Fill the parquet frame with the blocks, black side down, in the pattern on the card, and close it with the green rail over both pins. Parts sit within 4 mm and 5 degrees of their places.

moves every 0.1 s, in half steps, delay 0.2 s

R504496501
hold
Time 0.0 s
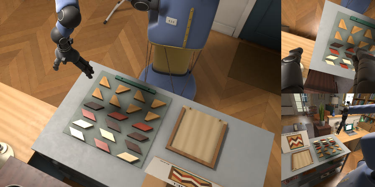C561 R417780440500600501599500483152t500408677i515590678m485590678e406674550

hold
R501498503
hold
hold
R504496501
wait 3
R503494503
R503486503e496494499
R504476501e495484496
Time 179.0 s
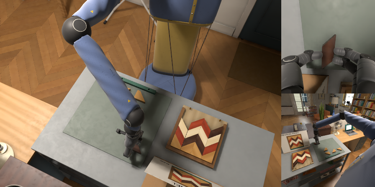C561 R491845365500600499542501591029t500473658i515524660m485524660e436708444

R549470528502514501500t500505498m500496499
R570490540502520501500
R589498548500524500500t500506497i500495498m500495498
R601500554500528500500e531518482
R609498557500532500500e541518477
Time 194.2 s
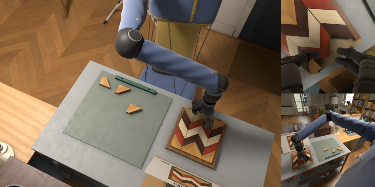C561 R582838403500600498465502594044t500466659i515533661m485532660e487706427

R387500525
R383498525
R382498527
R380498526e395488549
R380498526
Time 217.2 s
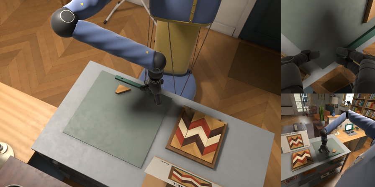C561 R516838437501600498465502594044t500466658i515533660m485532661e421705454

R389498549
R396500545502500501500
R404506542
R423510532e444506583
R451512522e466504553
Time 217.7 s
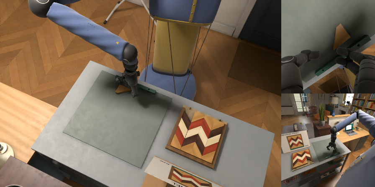C561 R485838450501600499465501594044t500466658i515533660m485532661e394705482

R477508510
R494504504
hold
hold
R501498503
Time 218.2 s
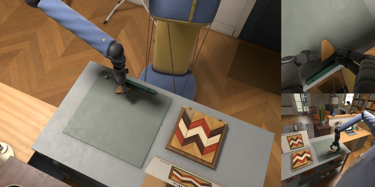C561 R473841455501600499465501594044t500466658i515533660m485533661e386706494

hold
hold
R504510501
R504522500
R504526500
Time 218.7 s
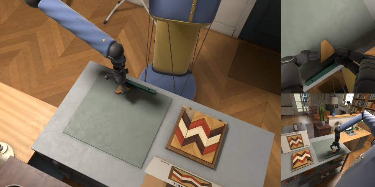C561 R472841455500600499465501594044t500466658i515533660m485533661e385706495

R504524500500502500500
R504512501
hold
hold
R502498501
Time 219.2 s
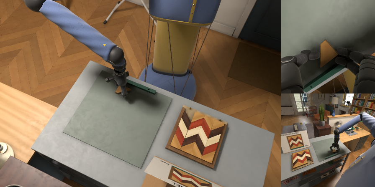C561 R473848454500600500466500594044t500466658i515533660m485533661e387710493

Rt500502500i500495499m500495499
hold
Rt500506500i500495500m500495500
Ri500495500m500495500
Rt500499500i500501500m500495500
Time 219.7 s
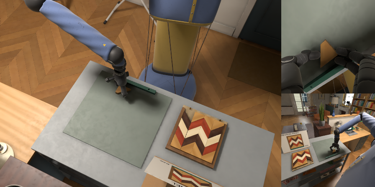C561 R473848454500600500466500594040t500467658i515530660m485529660e386710493

Rt500500499i500499499m500499499
Rt500503498i500497498m500498498
Rt500505498
R504494501t500504499
R504476501
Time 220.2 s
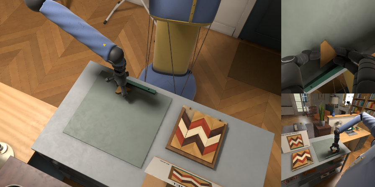C561 R473848454500600500466500594037t500468658i515528660m485527660e386710493

R506458500500502500500m500498499
R519452496500508500500e504472495
R534458490499514502500m500497499
R560474478499524502500t500504499i500496499
R585490469500536500500t500504498
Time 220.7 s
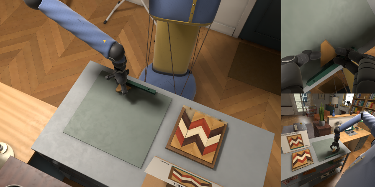C561 R474841454501600499469501595036t500469658i515529660m485527660e387706493

R603498461500544500500t500505498i500495499m500496499e575506402
R616498457500550500500t500506498m500495499e588508397
R622498457501554498500i500494498e594510402
R624496456501554498500
R623496455498554499500
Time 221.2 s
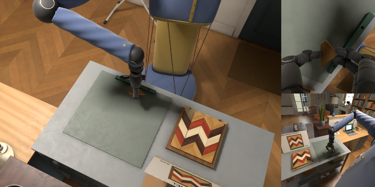C561 R498838444499600499504501600036t500469659i515528660m485527660e405706469

R625496454498554499500
R623498454498554499500e606518427
R623498454498554499500e609516435
R624496456500554500500
R623496455498554499500
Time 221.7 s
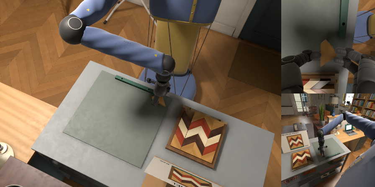C561 R532838431499600500554501584036t500469659i515528660m485527660e435710444

R617500458498552499500e613486454
R605502462498546499500e607480462
R585498469498536499500e579502475
R562500479499528497500e548514487
R536498486499518497500e526508493
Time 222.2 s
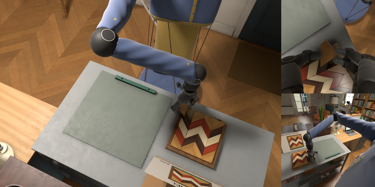C561 R564838419499600500588501548036t500469659i515528660m485527660e468711431

R517498494498508499500e515508495
R507500498
hold
R504500501
hold
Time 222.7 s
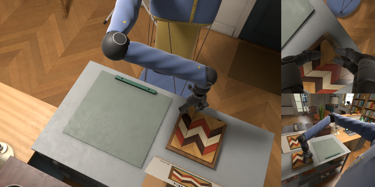C561 R573839415499600500594501534036t500469659i515528660m485527660e476713428

hold
hold
R501504503
R503512503
R506516500
R506518496
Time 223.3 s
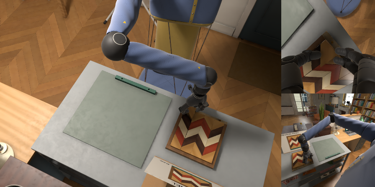C561 R574840415499600500594501535036t500469659i515528660m485527660e476713428

R503518497
R500514496
R500508496
R501504498
hold
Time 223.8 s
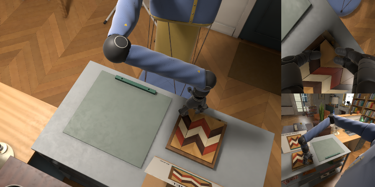C561 R574845414499600500594501535036t500469659i515528660m485527660e477717428

hold
Rt500503499i500497499m500498499
Rt500501500i500499500m500499500
Rt500498500i500502500m500502500
Rt500497500i500503500m500503500
Rt500495500i500505500m500505500
Rt500496500
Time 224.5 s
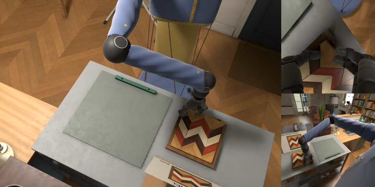C561 R574845413499600500594501535037t500468659i515529660m485527660e477717428

Rt500497500i500502500
Rt500498500m500503501
R500488504
R495470507500498500500
R479460515500494500500t500501500m500502500
R456464530500486500500t500502500m500501500
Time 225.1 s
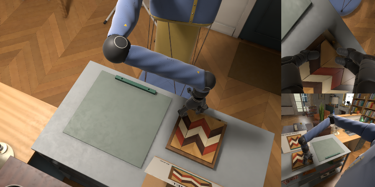C561 R574845414499600500594501535046t500464659i515533660m485532660e477717428

R431478546500480500500
R409490557501476503500e413480526
R400498564501472503500e408482533
R399500566502470501500m500499500e403486539
R399498566502470501500e398488546
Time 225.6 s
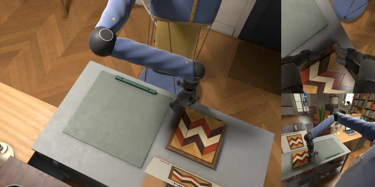C561 R558838423500600499588501548045t500465659i515533660m485533660e461710433

R397498565502470501500e398488552
R396500569502470501500
R399496566502472501500
R398500568501472503500e400494570
R397498565501470503500e401490577
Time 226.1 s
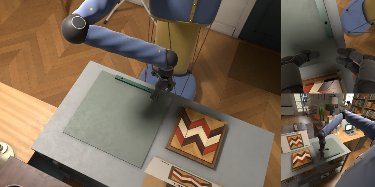C561 R529838441500600499570501571044t500466659i515533660m485532660e432706446

R400500564501472503500e400494586
R410504559502474501500
R431512546502480501500
R453518531499486502500
R476518517
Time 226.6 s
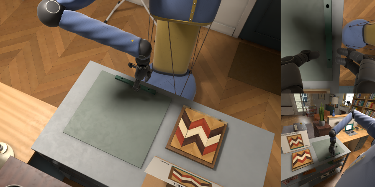C561 R501838459500600499548500588044t500466659i515533660m485532660e405705468

R495510507
R502502501502500501500
hold
hold
hold
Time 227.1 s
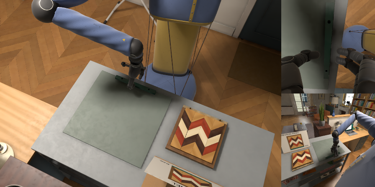C561 R494842463500600500542500591044t500466659i515533660m485532660e399708475

R502510501t500507500i500491500m500491500
R502522501i500489500m500489500
R503528499i500495500m500495500
R503524499500498500500t500503500i500495500m500495500
R502514501t500502500m500498500
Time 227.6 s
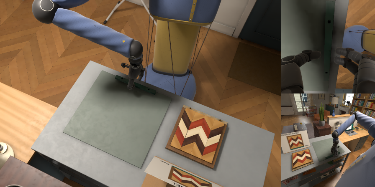C561 R494845463500600500542500591034t500470659i515527660m485526660e399710475

Rt500502500
Rt500504500
Rt500501499i500498499m500498499
Rt500502499i500497499m500497499
Ri500499500m500499500
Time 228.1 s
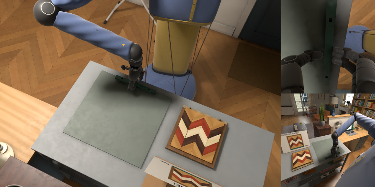C561 R494849463500600500541500591025t500474659i515522660m485522660e400713475

Rt500505500i500495500m500496500
Rm500496501
Rt500504501i500499500m500495500
Rt500499500i500502500m500499500
Rt500501499i500498499m500499499
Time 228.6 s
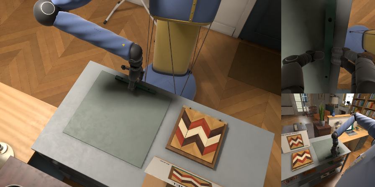C561 R494849463500600500541500591017t500479658i515518660m485518660e400713475

Rt500502498i500497499m500498498
R502488501
R504470501t500503499i500497499
R511454500i500497499m500498499
R521448495t500503499m500497499e511462487
R540456486499500502500t500504499i500496499
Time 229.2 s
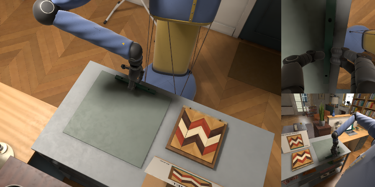C561 R494846463500600500541500591015t500480658i515517660m485517659e399711475

R563478477m500496499
R583494468t500505498i500495498
R599498461t500506497m500495499e587504420
R609496457i500495498e595504421
R614498456e603506424
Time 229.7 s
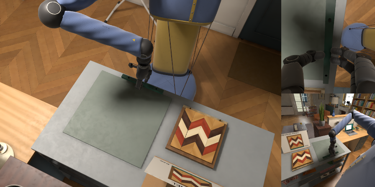C561 R507838457499600499542501591014t500480659i515516660m485516660e412706462

R616498457e603506433
R616496455e601504440
R616498457e602512448
R615494453e597506454
R616500455e600514459
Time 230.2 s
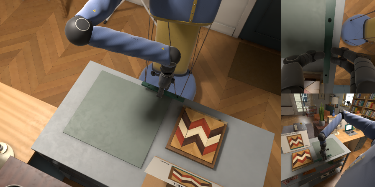C561 R538838445499600500542500591014t500480659i515516660m485516660e442707441

R614494454e597508465
R614498456e598510469
R614496454e598510474
R610504459
R603506463
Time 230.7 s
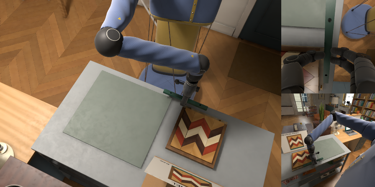C561 R570838431499600500542500591014t500480659i515516660m485516660e473708429

R586504467e579510490
R563502475e558502495
R541500484
R522500493
R510496497
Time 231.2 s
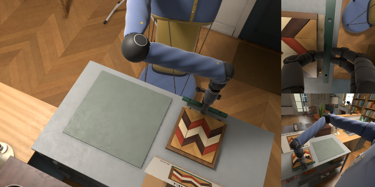C561 R595839421499600500542500591014t500480659i515516660m485516660e497711425

R504502501
hold
R502500501
hold
hold
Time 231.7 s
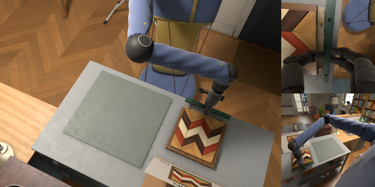C561 R598840420499600500542501591014t500480659i515516660m485516661e500712425

R501498503
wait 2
R494500483
R487504467
R489504472
R496504488
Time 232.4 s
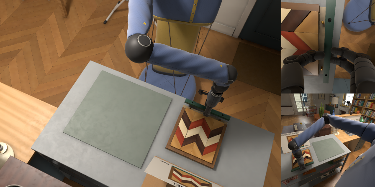C561 R597841417499600500542501591014t500480659i515516660m485516661e499712425

R500508496
R501510498
R500508500
R501506503
R503506503
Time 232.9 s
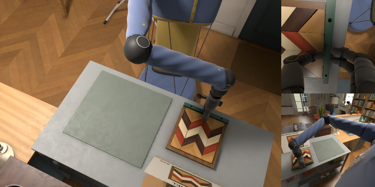C561 R595843414499600500542501591014t500480659i515516660m485516661e498714425

R503506503
R503506503
R503504503
hold
R501500503
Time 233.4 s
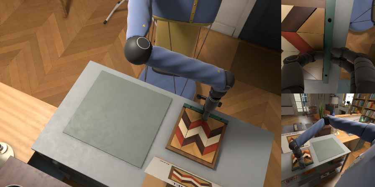C561 R595845414499600500542501591014t500480659i515516660m485516661e499715425

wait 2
Rt500505498i500497499m500496498
Rt500502499i500499499m500499499
Rt500499500i500501500m500501500
Rt500497500i500502500m500502500
Rt500496500i500504500m500504500
Rt500495500i500505500m500505500
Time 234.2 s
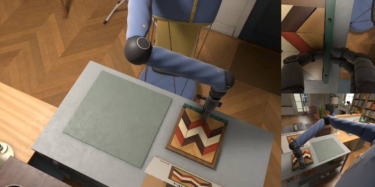C561 R595846414499600499541501591014t500479658i515516660m485516661e499716425

R502498501t500487501i500513500m500513500
Rt500482503i500515500m500515500
Rt500482503
Rt500486502m500507499
R502498501t500490502
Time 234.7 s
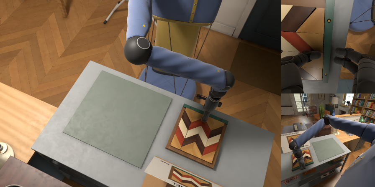C561 R595845414499600499542501591042t500466659i515530661m485530661e499716425

R502484501
R504462501t500498502
R511428504t500507498
R522402509t500509497e504440500
R532394512t500508497e519434501
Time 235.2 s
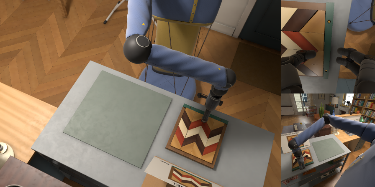C561 R596840414500600499542501591058t500454661i515534661m485535660e498713425

R540402513t500504499e527436502
R535428509e528432505
R523456507e528438506
R511476504e517462505
hold
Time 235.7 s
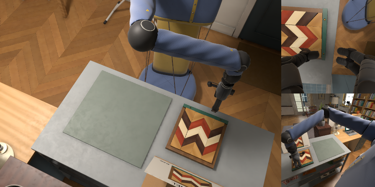C561 R604815416500600499542501591048t500463658i515534661m485535660e503694426

hold
hold
hold
R501498503
hold
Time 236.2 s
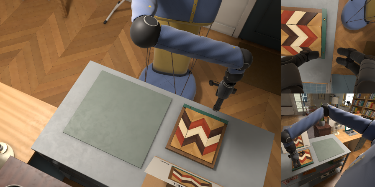C561 R605814416500600500542501591048t500464659i515534661m485535660e505689427

hold
hold
hold
hold
hold
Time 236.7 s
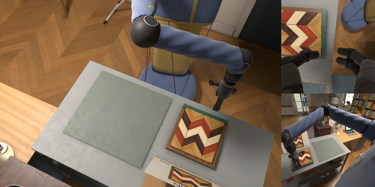C561 R604814416500600500542501591048t500464659i515534661m485535660e505689427

hold
